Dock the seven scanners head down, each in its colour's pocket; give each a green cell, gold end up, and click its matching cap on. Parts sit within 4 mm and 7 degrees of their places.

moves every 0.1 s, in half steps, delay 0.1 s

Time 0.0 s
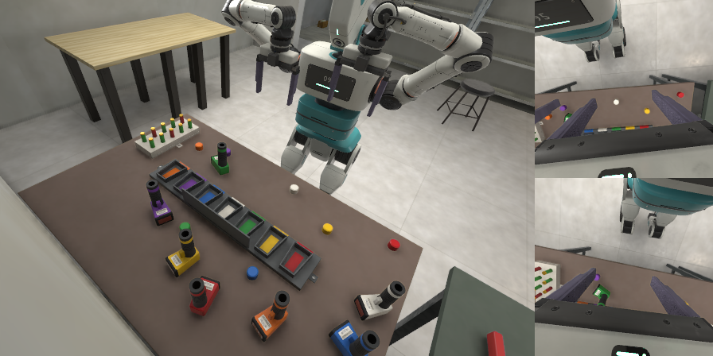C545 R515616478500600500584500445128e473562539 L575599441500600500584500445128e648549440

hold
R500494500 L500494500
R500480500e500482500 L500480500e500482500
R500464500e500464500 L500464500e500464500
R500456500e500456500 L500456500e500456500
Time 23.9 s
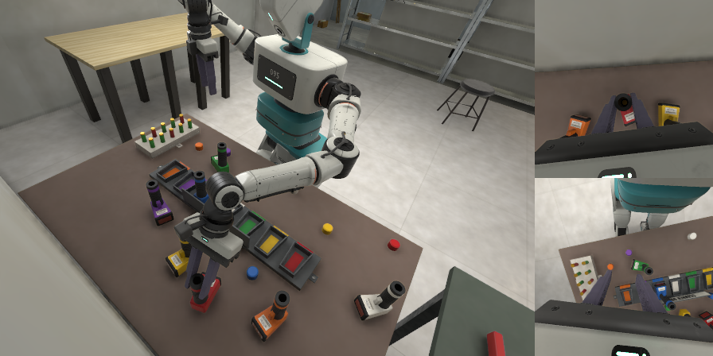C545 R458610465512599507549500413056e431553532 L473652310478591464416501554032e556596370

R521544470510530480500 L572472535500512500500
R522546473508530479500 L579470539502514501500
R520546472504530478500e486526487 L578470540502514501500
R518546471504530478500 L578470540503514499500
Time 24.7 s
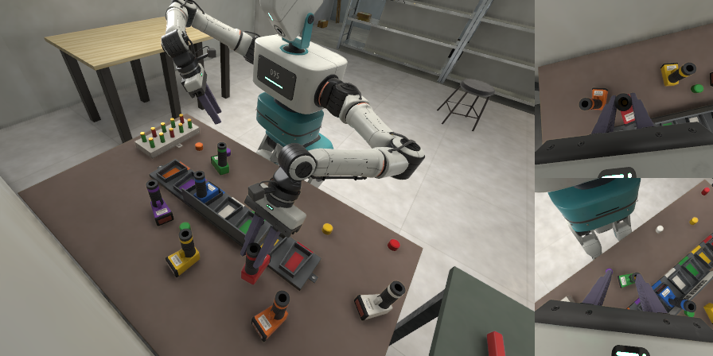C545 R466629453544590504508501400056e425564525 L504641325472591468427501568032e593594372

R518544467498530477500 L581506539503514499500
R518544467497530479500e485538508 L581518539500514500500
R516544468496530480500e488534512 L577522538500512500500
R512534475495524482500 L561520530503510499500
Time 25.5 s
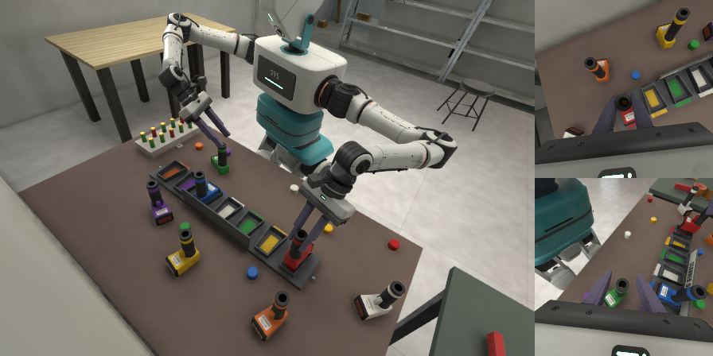C545 R473644441564574482472501404056e420579527 L531645339467591474439500579032e621596387

hold
R500534500 L500510500
R500568500 L500520500
R500568500498500499500 L500526500
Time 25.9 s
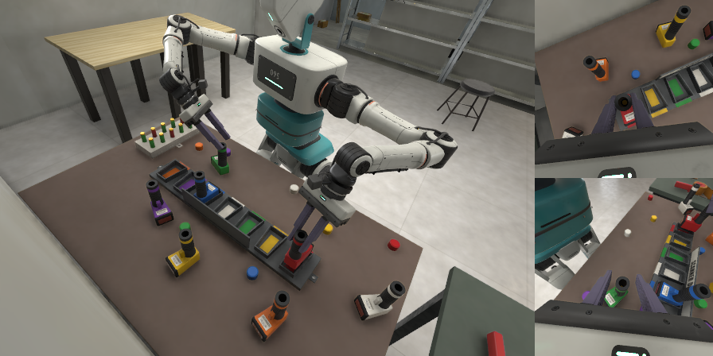C545 R473652441564574482472501404056e419582526 L532648339467591474439500579032e621596387

R500548500 L500526500
R501524503 L502530501
R500508500 L502532501
L500520500
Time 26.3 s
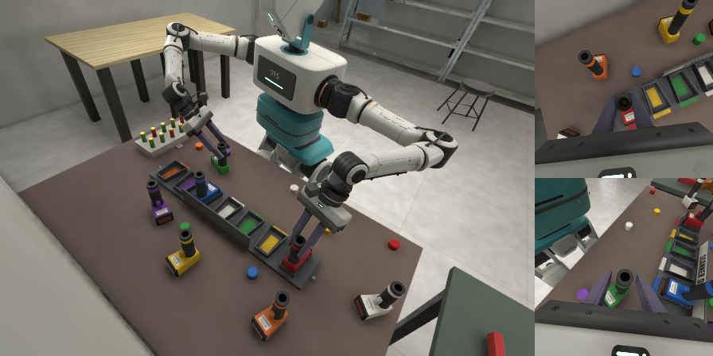C545 R473658442564574481472500404056e419586526 L532654339467591474439500579032e622597388

L499506502
L499504502500500500500
hold
L500504500
R500500500500500500460 L500504500500500500524
R500500500500500500460
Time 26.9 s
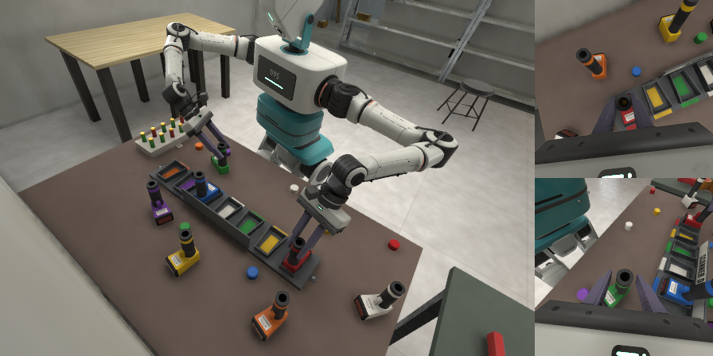C545 R473658441564574481472500404056e419586525 L532655339467591474439500579032e622596388

R500500500500500500460
hold
hold
R500498500500500500461
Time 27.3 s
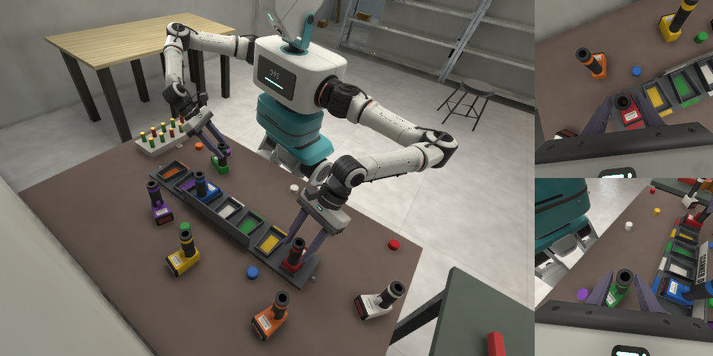C545 R473658442564574481472500404039e419586526 L532655339467591474438500579056e622597388

hold
hold
hold
Re497516501
Re495536506
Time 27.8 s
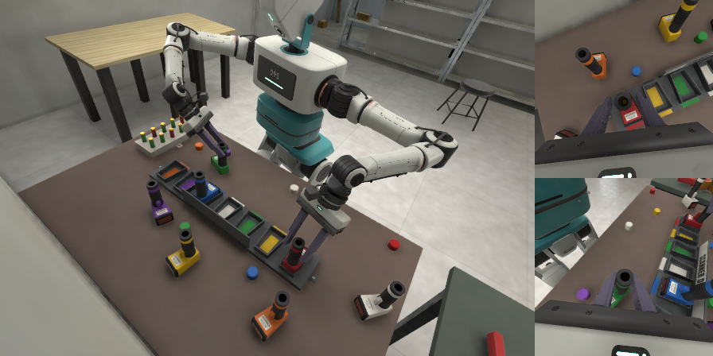C545 R473658441564574481472500404033e419587526 L532655339467591474438500579056e622596388

Re494550513
Re495558511
Re499558506
Re501556507 L500500500
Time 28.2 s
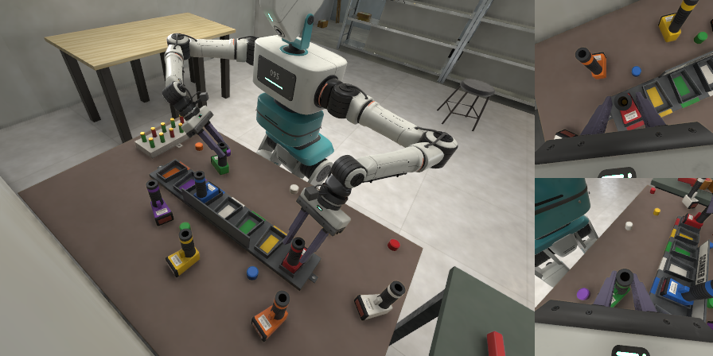C545 R473658442564574481472500404033e418597528 L532655339467591474438500579056e622597388

Re504574506
Re507570504
Re510560498
R502496501e511550496 L500490500
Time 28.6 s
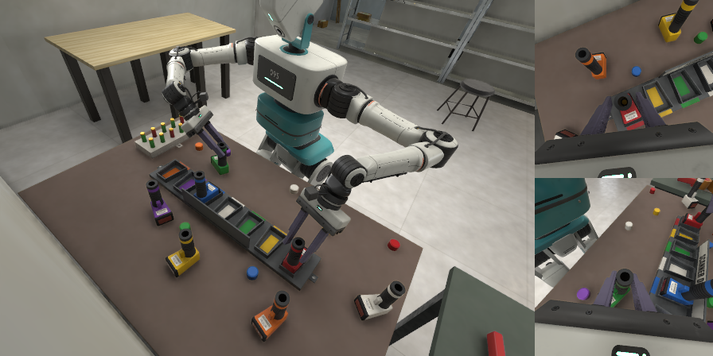C545 R473658442564574481472499404033e418609529 L532655339467591474438500579056e622596388

R500476500e505520494 L500448500
R502460496503502499500 L498416499500498500500
R507462481502508501500 L499440493501490498500
R514472462500516500500 L497480483502482496500
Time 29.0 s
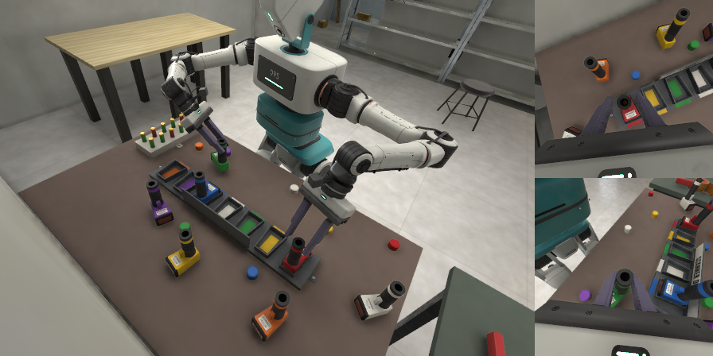C545 R473652441564574481471501404033e420614528 L531643338467590473437500578056e621596388

R519470443498524499500 L495498473504472495500
R521466430498530499500 L494500471504466495500
R522462426500534500500 L493498470504462495500
R522464426500534500500 L493496470506462496500
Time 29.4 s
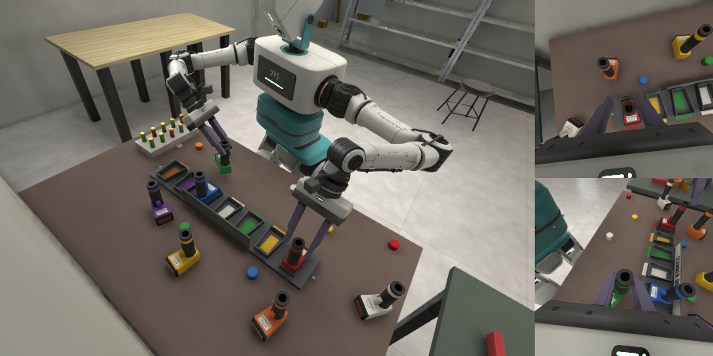C545 R477646428559574469453500412033e420611522 L530643333476592470422500562056e615596383

R523470425500534500500 L493496470506462496500
R523476425498534499500 L493496470504464495500e455490478
R524482423498534499500 L493496470506464496500e456486481
R522490422500534500500 L494498471505462498500
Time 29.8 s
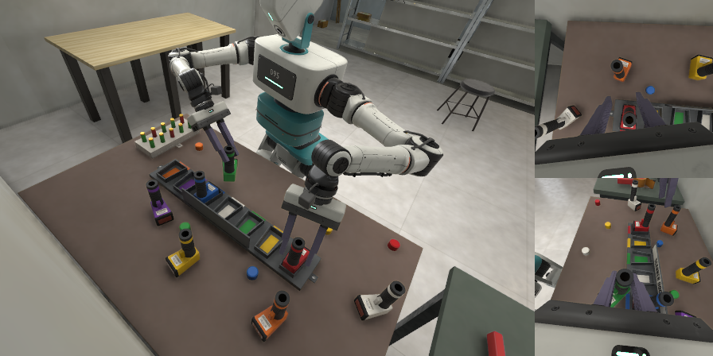C545 R483639409548574453430500429033e423603509 L528641325489595470406500534056e603594376

R523498420500534500500 L493498472505462498500
R523500420500534500500 L492498471505464498500
R522506422500534500500 L492498471505464498500
R522510424500534500500 L493500472507464499500
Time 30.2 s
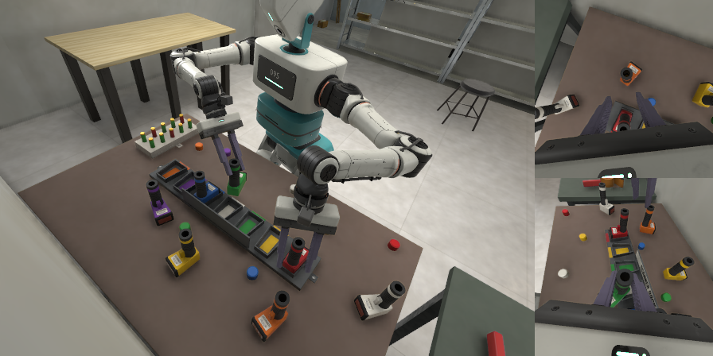C545 R488639394536575444416501446033e428600499 L527641320498596472400500510056e595593373

R522514424497534501500 L493502474506464501500
R522516424499534502500 L491504473506462501500
R522516424500534500500 L493506474506462501500
R520516427500532500500 L491508473506464501500
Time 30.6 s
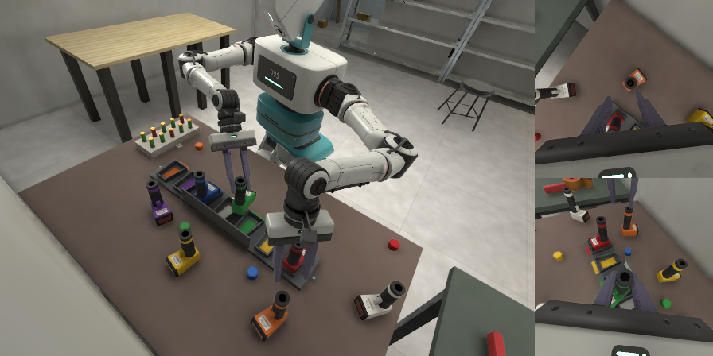C545 R494643374519575436404500472033e442596482 L525642313505598479403500478056e582592370

R514516444500526500500 L490508475504464502500
R509510464499518502500 L490508475504464502500
R502504483 L492510476505464503500
R500502496500502500500 L491510478505466503500
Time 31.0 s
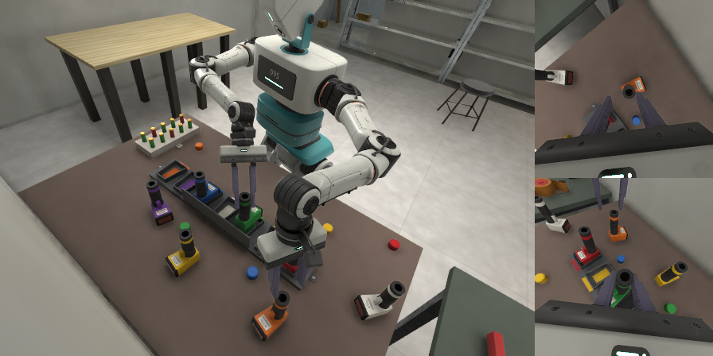C545 R496645366509574434401500485033e452596475 L523644308509599486412501452056e570591369

L492508480503472504500
L494506486501482503500
L499504493500492500500
hold
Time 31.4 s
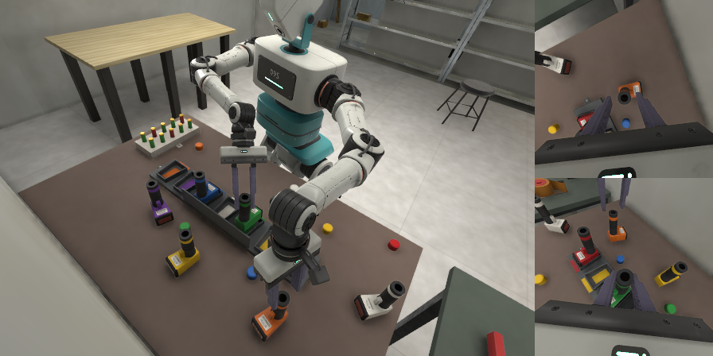C545 R496645366510574434401500485033e452596475 L522645305509599489421501439056e563591369

hold
L500504500
R498506499498502499500 L500534500499500502500
R498514499 L499566502
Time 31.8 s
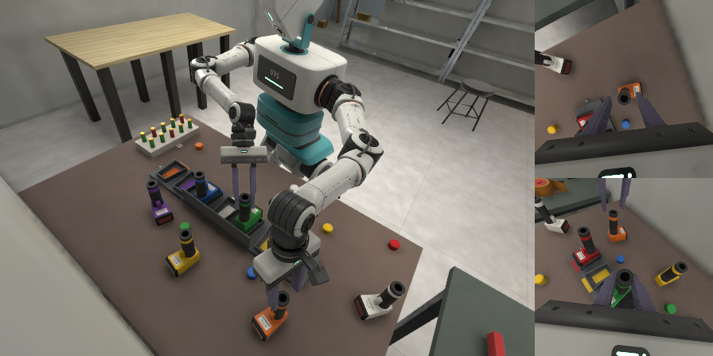C545 R496645366510574434401500486033e452596475 L522647305509599489421500439056e563591369

R500522500 L500566500
R500524500 L500546500
R499530502 L500522500
R499534502 L500506500
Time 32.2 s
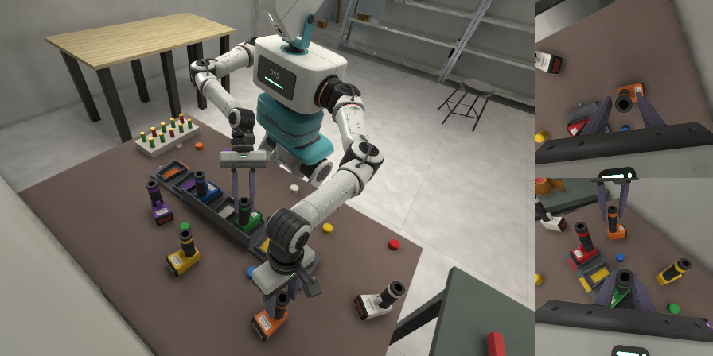C545 R496650365509574433401500486033e451599475 L522659305509599489421500439056e565597369

R500522500
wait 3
R500502500500500500523 L500500500500500500460
L500500500500500500460
L500500500500500500460
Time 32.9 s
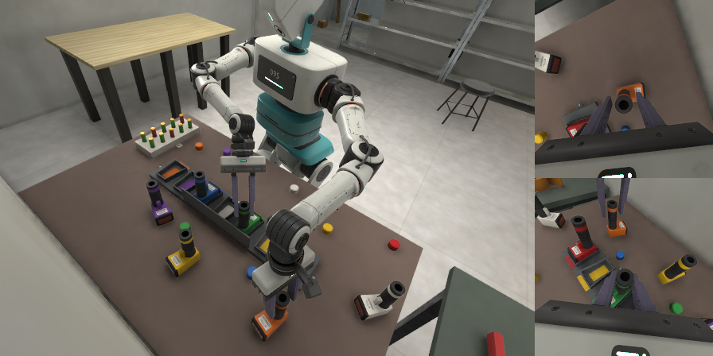C545 R496654366509574433401500486033e451601475 L522659305508599489421500439056e566597369

hold
L500500500500500500465
hold
R500492500 L500498500
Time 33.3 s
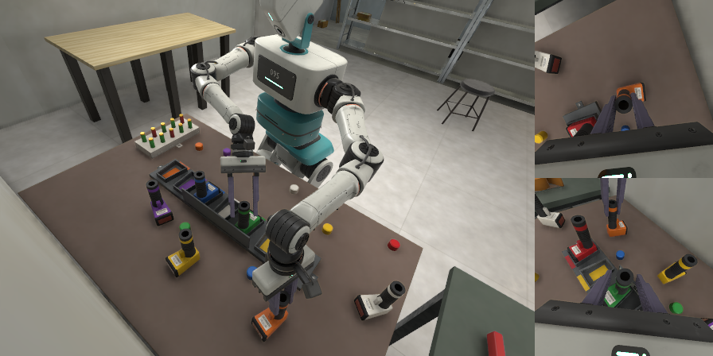C545 R496654366509574433401500486056e451601475 L522659305509599489421500439033e566597369

R500452500 L500480500
R499416502 L497460501
R496430518 L487460514500508500500
R489468537503502499500e472474522 L476470526500518500500
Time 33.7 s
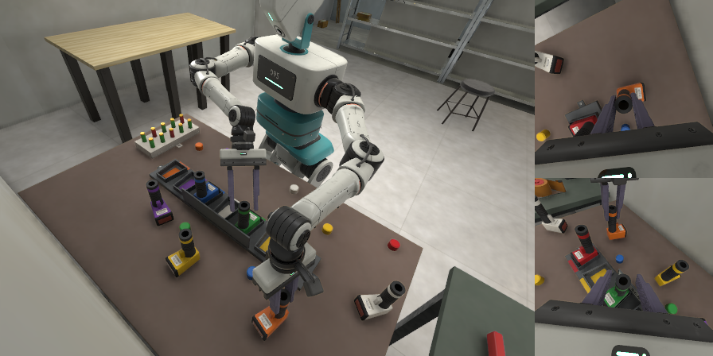C545 R495643366509574433401500486056e450595476 L521654305508599489420500440033e565595369

R483484554503506499500e459476534 L465472541500528500500
R478484567503508499500 L455466551500534500500
R478482574502508501500 L452464557502536501500
R475482575504508502500 L451464556502538501500
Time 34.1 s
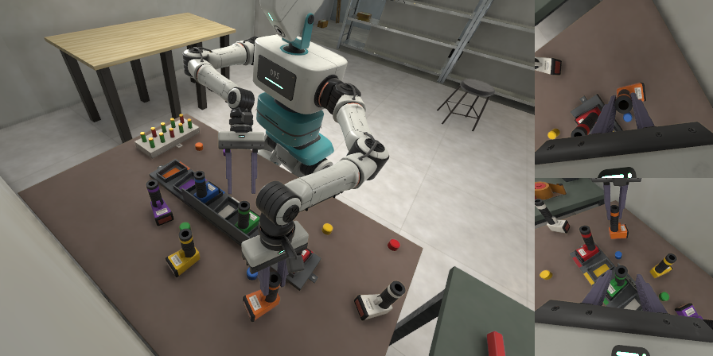C545 R492639377507575434401500490056e443591482 L515648313507599487410500456033e567593369

R475480575504508500500 L451466556502538501500e495482502
R477480575504506500500 L451466556500538500500
R477480575504506500500 L451464556499536502500
R476480573504508500500e467478549 L451464556501536503500
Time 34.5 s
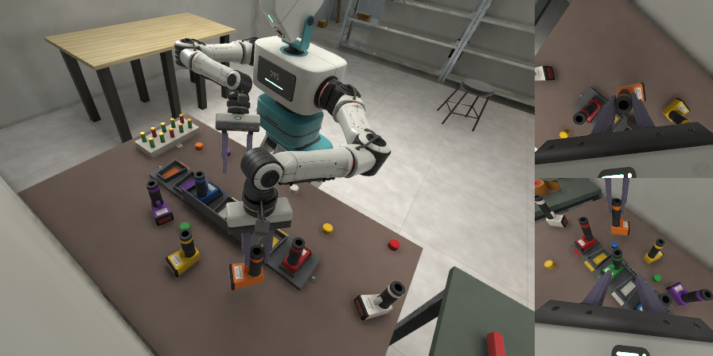C545 R486634395503576435400500496056e432587495 L502640327502599486401500487033e566590369

R476482573504508500500e472474549 L451464556502538501500
R478482574504508500500 L451464556500538500500
R477482575504508500500 L451466556500538500500
R476480573504508500500 L451464556500536500500
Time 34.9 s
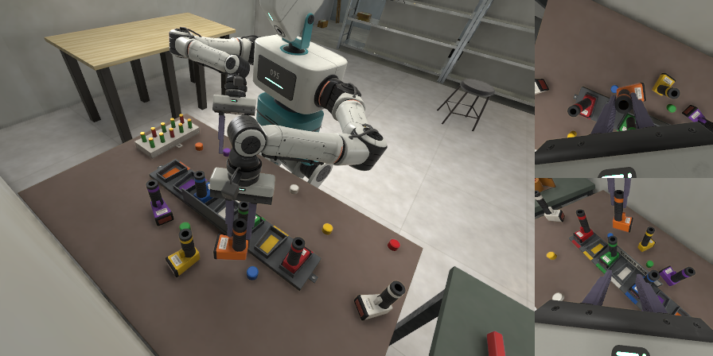C545 R482630409499577436400500501056e427583503 L493633338498599486401500512033e563587370

R476482573503508499500 L451464556500536500500
R477488575503508499500 L451464556500538500500
R477496575504506500500 L452464557502538501500
R478506574504506500500 L452464557501536503500
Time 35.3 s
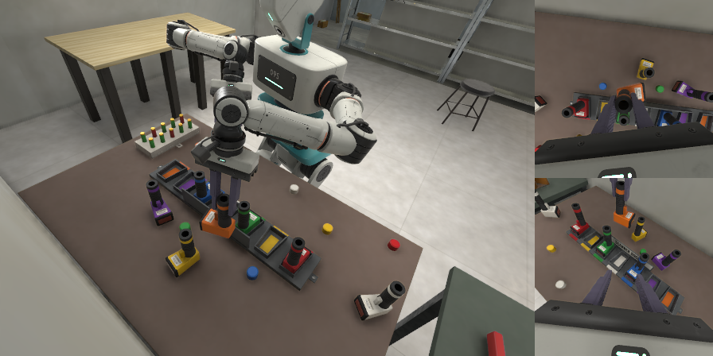C545 R476627426496578438400500507056e422581516 L482626350495599487408500540033e555583372

R481510557504506500500 L451466556499536502500e466472515
R488510539 L451466556500538500500e462466519
R494506517502502501500 L451464556500538500500e461472521
L452466557499538502500
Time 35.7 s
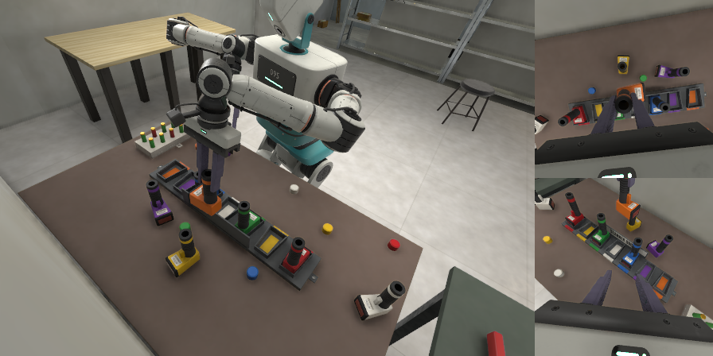C545 R472628438493580440401500511056e419582527 L471618363491599489423500564033e547578375

R500502500 L452468557501536503500
L450472558502536501500
R500500500 L449480560500538500500
L448490561499538502500
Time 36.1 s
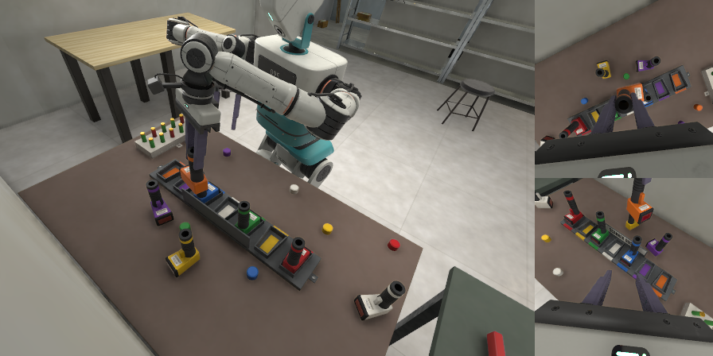C545 R472629439493580440401500512056e419582527 L459611377488599493447499585033e535573382

L451502560499536502500
L451514559500536500500
L453526555500538500500
L454534553500538500500
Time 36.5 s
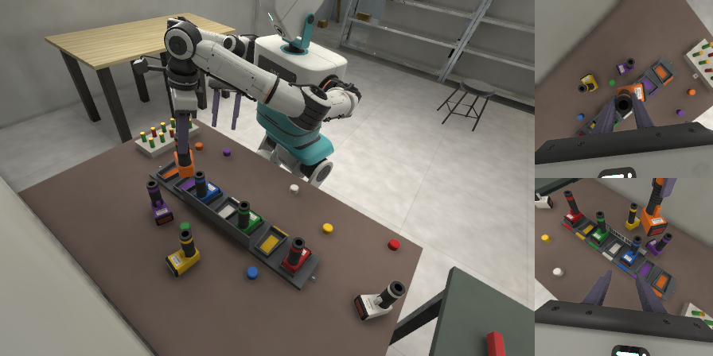C545 R472628439493580440401500512056e419582527 L449611389486599496470500595033e528573386

L458542551501536503500
L459548551501536503500
L458548551500538500500
L458548551500538500500
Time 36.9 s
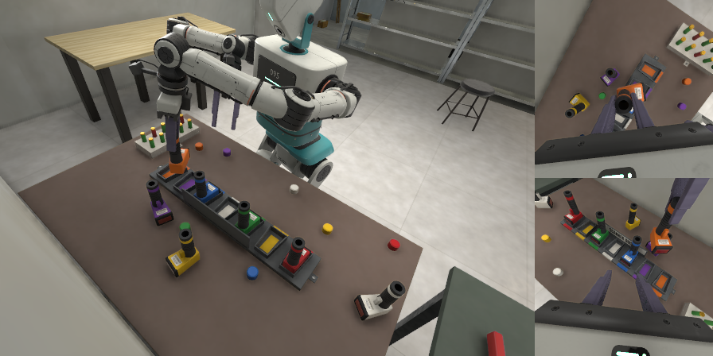C545 R472628439493580440401500512056e419582527 L438622402485599501502499600033e518579392

L459548551500536500500
L460546550499536502500
L459546551499538502500
L458548551502538501500
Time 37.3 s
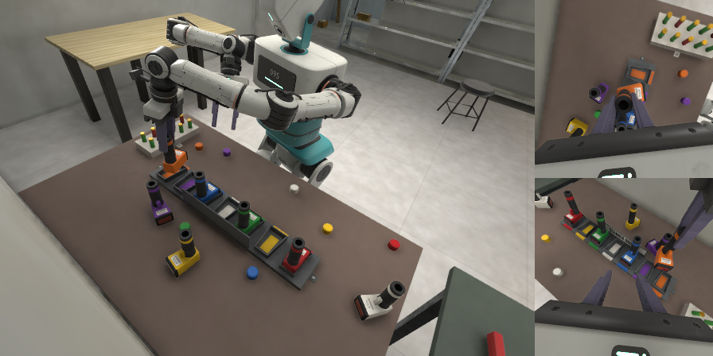C545 R472628439493580440401500512056e419582527 L429632413486599504530500595033e510584400

L458548551500536500500
L461546548499534502500
L470536539499528502500
L479524525500520500500
